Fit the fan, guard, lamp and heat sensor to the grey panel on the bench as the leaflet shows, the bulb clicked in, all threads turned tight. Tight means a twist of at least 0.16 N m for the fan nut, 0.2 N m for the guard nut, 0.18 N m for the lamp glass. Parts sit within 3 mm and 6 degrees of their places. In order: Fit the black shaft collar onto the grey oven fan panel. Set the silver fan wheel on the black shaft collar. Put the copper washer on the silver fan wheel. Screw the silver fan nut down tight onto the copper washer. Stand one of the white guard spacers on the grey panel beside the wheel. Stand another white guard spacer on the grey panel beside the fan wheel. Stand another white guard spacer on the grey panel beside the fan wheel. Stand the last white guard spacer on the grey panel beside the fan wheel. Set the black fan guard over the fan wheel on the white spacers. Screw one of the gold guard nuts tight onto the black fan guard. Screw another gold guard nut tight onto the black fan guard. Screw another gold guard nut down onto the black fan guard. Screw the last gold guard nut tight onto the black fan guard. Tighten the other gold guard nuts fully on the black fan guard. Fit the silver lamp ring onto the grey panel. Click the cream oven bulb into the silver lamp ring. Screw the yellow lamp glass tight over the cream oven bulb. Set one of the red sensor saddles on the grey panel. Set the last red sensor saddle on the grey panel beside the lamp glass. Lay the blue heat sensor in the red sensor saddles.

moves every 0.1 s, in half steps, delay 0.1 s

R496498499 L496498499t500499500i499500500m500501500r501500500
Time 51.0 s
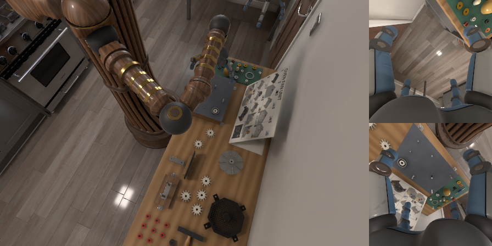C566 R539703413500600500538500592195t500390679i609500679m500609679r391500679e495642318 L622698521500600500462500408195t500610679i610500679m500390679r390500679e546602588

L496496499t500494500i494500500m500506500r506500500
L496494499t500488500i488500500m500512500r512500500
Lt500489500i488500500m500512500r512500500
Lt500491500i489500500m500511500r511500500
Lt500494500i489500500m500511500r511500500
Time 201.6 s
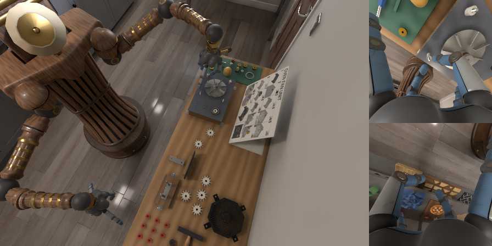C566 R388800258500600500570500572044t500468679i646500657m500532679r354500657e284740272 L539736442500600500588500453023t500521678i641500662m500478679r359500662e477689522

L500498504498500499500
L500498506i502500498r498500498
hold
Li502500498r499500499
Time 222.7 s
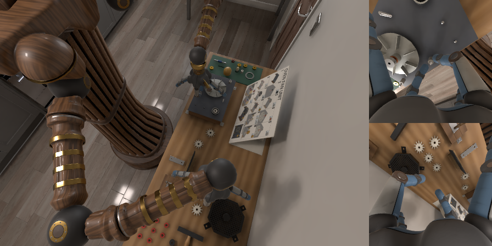C566 R529700271500600500531500595044t500468679i646500657m500532679r354500657e429640240 L526738410510599497468500405022t500521679i645500658m500480679r355500658e535628509

L567440549506500502500
L588472563506498502500
L599494571506498502500i501500499
L603500573506500502500
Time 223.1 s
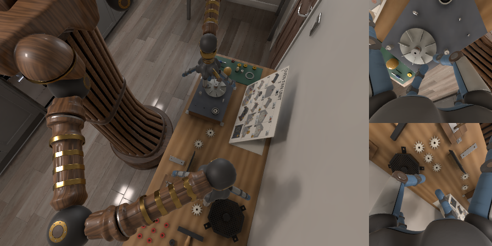C566 R529700271500600500531500595044t500468679i646500657m500532679r354500657e429640240 L542728421508600501469503405024t500522679i645500658m500479679r354500657e529620519

L601500572506500500500
L599498571506500500500
L599498571506500500500
L601498572508498501500
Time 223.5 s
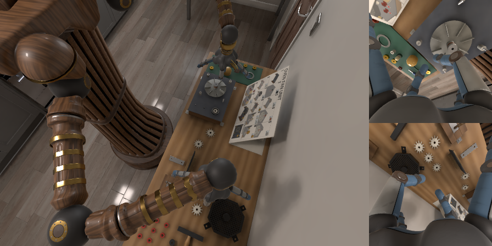C566 R529700271500600500531500595044t500468679i646500657m500532679r354500657e429640240 L565728437506600505468507405024t500522679i646500658m500479679r354500657e526619525

L599500571508498501500
L600502569507500498500
L593516565507500498500
L582536556506500500500
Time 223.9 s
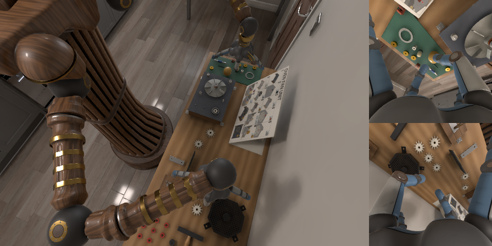C566 R529700271500600500531500595044t500468679i646500657m500532679r354500657e429640240 L585729450505599510469511406024t500522679i646500658m500479679r354500657e526620524

L559552541504500500500
L533562525505500498500
L513554511
L501540503
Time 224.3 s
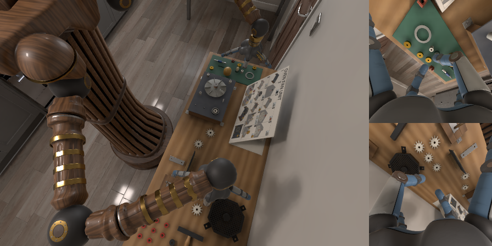C566 R529700272500600500531500595044t500468679i646500657m500532679r354500657e429640240 L599741460503599514469514406024t500522679i646500658m500479679r354500658e529630520

L498520499
L496508499
L496502500
hold
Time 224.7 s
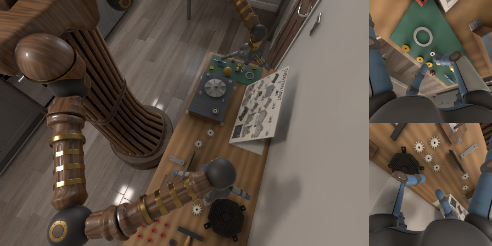C566 R529700272500600500531500595044t500468679i646500657m500532679r354500657e429640240 L599745460504599514469515406024t500522679i646500658m500479679r354500658e530631520

hold
hold
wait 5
L500516500
L498536499
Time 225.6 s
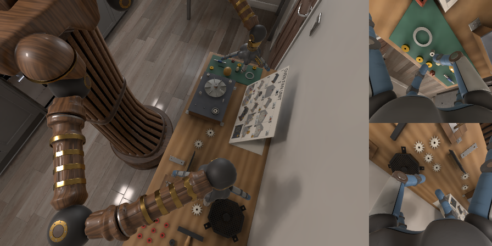C566 R529700272500600500531500595044t500468679i646500657m500532679r354500657e429640240 L599746460504599514469515406024t500522679i646500658m500479679r354500658e530632519

L497546501
L497542501
L497534501
L497524501501500498500
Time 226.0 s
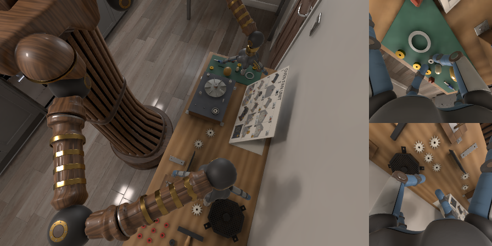C566 R529700272500600500531500595044t500468679i646500657m500532679r354500657e429640240 L599756460504599514469515406024t500522679i646500658m500479679r354500658e531638518

L497512501
hold
L497498501500500500500
Lt500496501m500506500
hold
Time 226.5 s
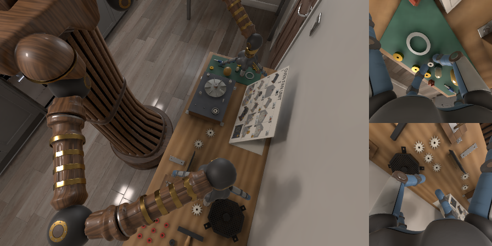C566 R529700272500600500531500595044t500468679i646500657m500532679r354500657e429640240 L599757460505599514469515406023t500522679i646500658m500479679r354500658e531639517

Lt500495500
L499500502t500494499m500506499
Lt500494499m500506499
Lt500498499m500503498
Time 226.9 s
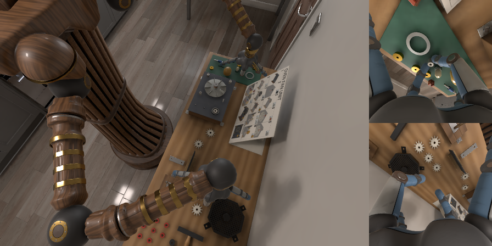C566 R529700272500600500531500595044t500468679i646500657m500532679r354500657e429640240 L599757460505599514469515406013t500517679i646500658m500484679r354500658e531639517

Lt500495497i497500503m500509495r503500503
Lt500492494i493500506m500515491r507500506
Lt500490494m500515491
Lt500490494i492500506m500515491r508500506
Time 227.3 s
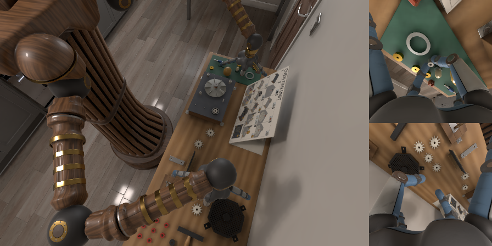C566 R529700272500600500531500595044t500468679i646500657m500532679r354500657e429640240 L599757460505599514469515406010t500516679i642500661m500486679r358500661e531639517

Li492500506r508500506
Li492500506m500514492r508500506
Li492500505r508500505
L497484501i492500505r508500505
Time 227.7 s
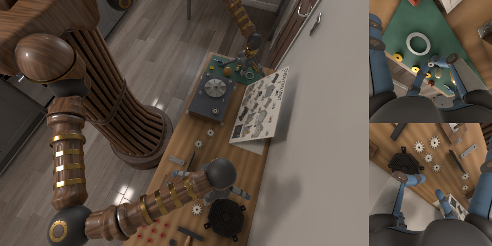C566 R529700272500600500531500595044t500468679i646500657m500532679r354500657e429640240 L599757460505599514469515406009t500516679i633500668m500487678r367500668e531639517

L497460501i492500505r508500505
L494430493500488500500t500489494i492500505r508500505
L486406480500470500500i492500504r508500504
L471402457500456500500
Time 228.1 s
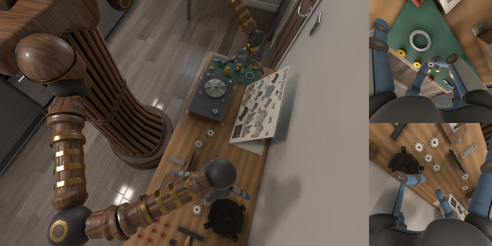C566 R529700272500600500531500595044t500468679i646500657m500532679r354500657e429640240 L598747459504599515475515404009t500516679i624500674m500486678r377500674e531630518

L457416433501446503500
L446442411501442503500i496500502r504500502
L440466399499442502500
L436478397500442500500e524502443
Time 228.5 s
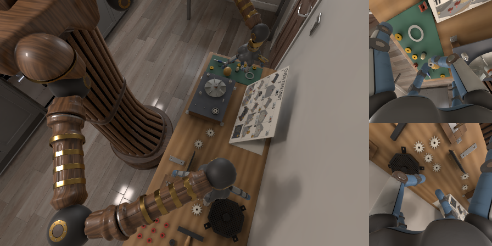C566 R529700272500600500531500595044t500468679i646500657m500532679r354500657e429640240 L590732445499599515509515402009t500516679i619500676m500486678r381500676e533624513

L434484396500442500500e522506442
L434484396499442502500
L433484398499442502500
L435484401499444502500
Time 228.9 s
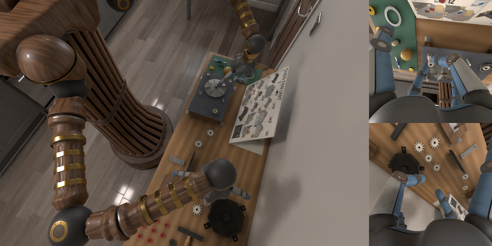C566 R529700271500600500531500595044t500468679i646500657m500532679r354500657e429641240 L574727419492599513556515418009t500516679i616500677m500486678r384500677e538622498

L438488404499446502500
L449502419498452499500
L462524441498460499500
L476536468499472502500
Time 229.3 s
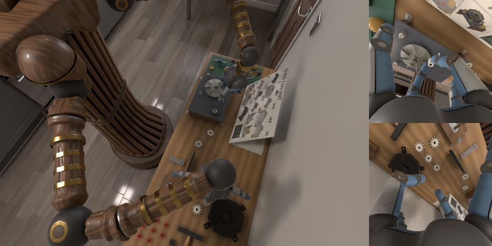C566 R529700271500600500531500595044t500468679i646500657m500532679r354500657e429641240 L562727399488599509582515445009t500516679i616500677m500486678r384500677e541624487

L489532489
L497522501498498499500
L499510504
L497502503
